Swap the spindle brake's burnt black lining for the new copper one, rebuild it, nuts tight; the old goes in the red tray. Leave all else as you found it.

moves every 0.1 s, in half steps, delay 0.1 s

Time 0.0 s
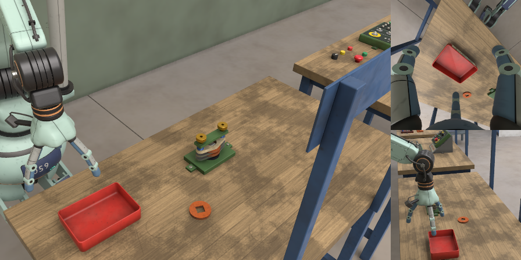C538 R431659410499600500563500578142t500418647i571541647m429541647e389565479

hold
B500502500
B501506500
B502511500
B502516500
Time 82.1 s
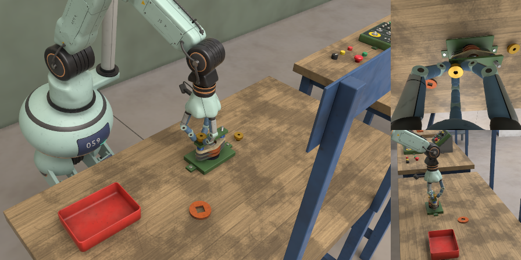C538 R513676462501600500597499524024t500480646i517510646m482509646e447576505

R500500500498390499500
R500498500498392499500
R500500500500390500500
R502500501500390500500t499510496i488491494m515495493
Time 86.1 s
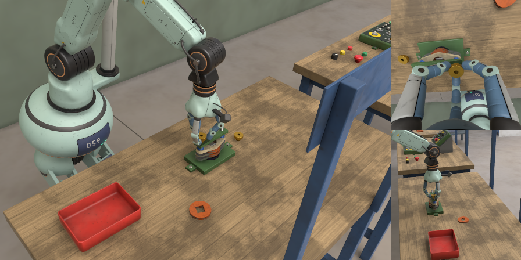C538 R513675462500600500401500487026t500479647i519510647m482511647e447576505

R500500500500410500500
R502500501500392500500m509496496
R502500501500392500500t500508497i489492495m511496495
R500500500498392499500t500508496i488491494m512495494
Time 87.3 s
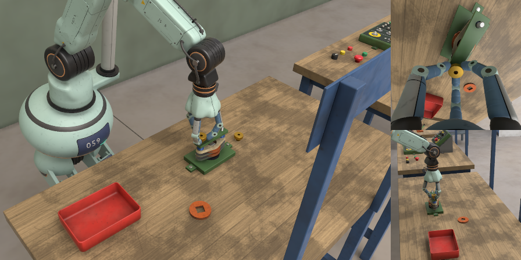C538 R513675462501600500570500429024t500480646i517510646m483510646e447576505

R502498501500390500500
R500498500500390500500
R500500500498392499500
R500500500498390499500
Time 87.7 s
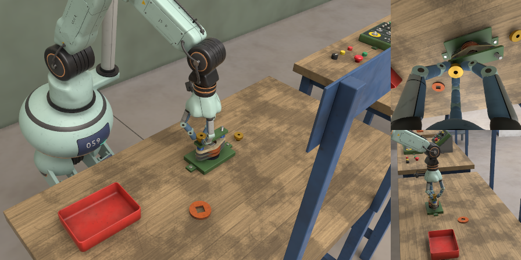C538 R513675462500600500600500503024t500480646i517510646m483510646e447576505

R500498500500390500500
R500500500500390500500
R500500500498390499500
R500498500498392499500
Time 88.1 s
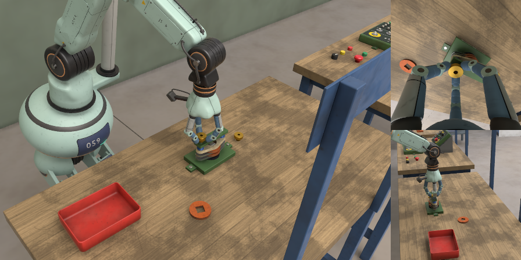C538 R513675462500600500566500576024t500480646i517509646m483510646e447576505

R502500501497392500500
R500500500498390499500
R500498500500390500500t500507497i491493496m509496496
R500498500500390500500t500502499i497498499m503499499
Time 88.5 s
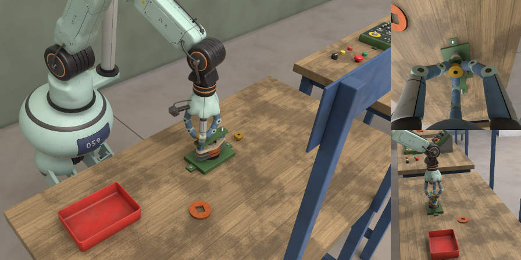C538 R513675462500600500489500599024t500480646i517509646m483510646e447576505

R500500500500412500500t500499500i501501500m499501500
R500500500500492500500t500497500i503502500m497502500
R502500501500570500500t500497500m497502500
R500500500500602500500
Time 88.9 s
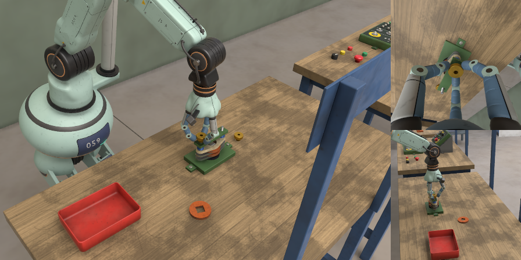C538 R513675462500600500443500582028t500478646i519511647m481511646e447576505

R500500500500608500500
R500500500500610500500i501501500
R500500500500608500500t500499500
R500500500502608501500m499500500
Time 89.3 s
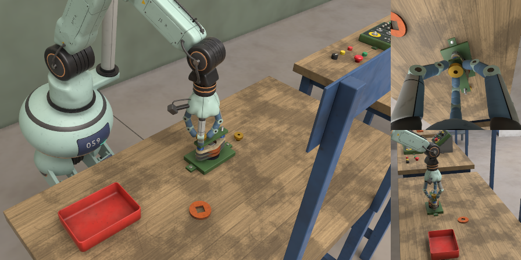C538 R513675462500600500519500598032t500476646i521512647m479512646e447576505

R500500500503610500500
R500500500500610500500m499501500
R500500500500610500500
R500500500500610500500
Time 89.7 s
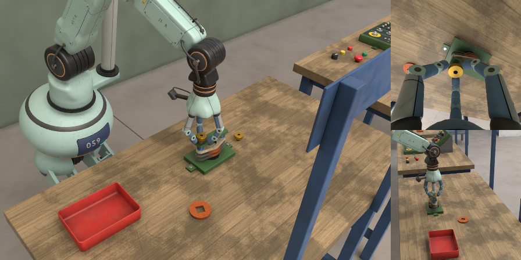C538 R513675462500600500585500553034t500475646i522512647m478512646e447576505

R498500499503610500500
R500500500503610500500
R500500500500608500500
R500500500500608500500
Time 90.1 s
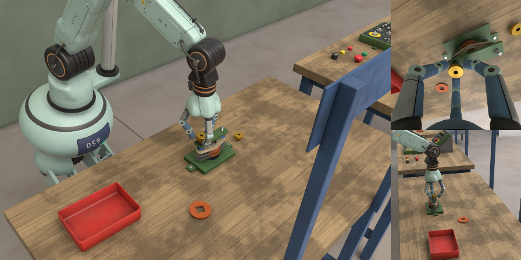C538 R513675462500600500596500473035t500475646i522512647m478513646e447576505

R500500500500608500500
R500500500502608501500
R500500500503608500500
R500500500501610498500
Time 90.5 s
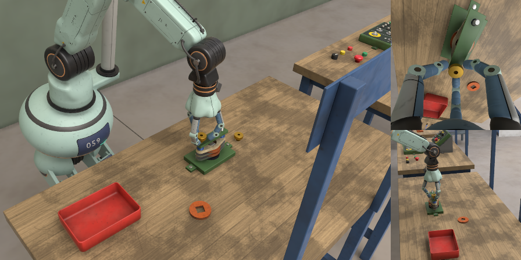C538 R513675462500600500546500411035t500475646i522512647m478513646e447576505

R500500500500608500500
R500500500500610500500
R500500500500608500500
R500500500502610501500
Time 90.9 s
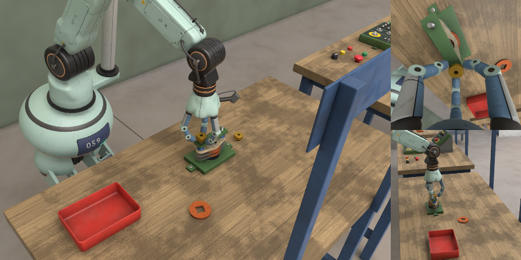C538 R513675462500600500466500406035t500475646i522512647m478513646e447576505

R500500500502608501500t500504500i495497499m504497500
R500500500500608500500
R500500500500598500500t500504500
R500500500500558500500t500504500i500501500m504498500
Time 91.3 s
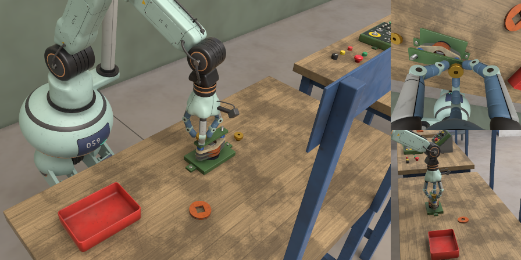C538 R513675462500600500408500461029t500478646i519511647m480511647e447576505

R500500500500520500500t500502500i500501500m500501500
Rt500503499i494497498m505497498
R500500500500500500500t500506497i489494495m509494495
Ri489494495m510493495
R500500500500490500500t500506497
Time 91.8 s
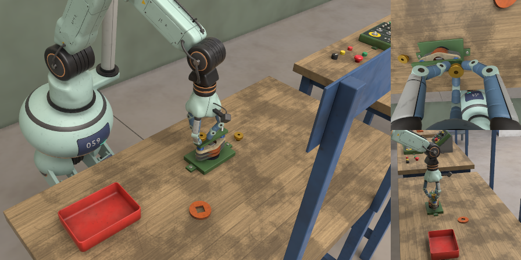C538 R513675462500600500401500486026t500480646i518510646m482511646e447576505

R500500500500450500500
R500500500500410500500m509495496
R500500500498394499500i491494496
R500498500498390499500t500507497i490493495m511495495
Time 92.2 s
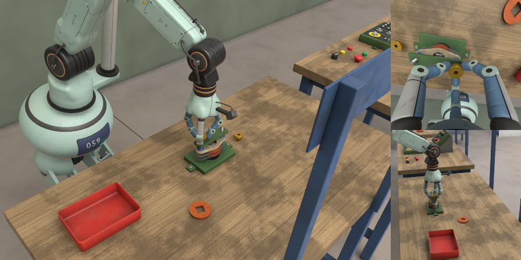C538 R513675462500600500412500453025t500480646i517510646m482510646e447576505

R500498500500390500500t500508496i489492494m512494494
R500500500500390500500t500510496i488491494m513494494
R500500500500390500500
R500498500498390499500t500509496
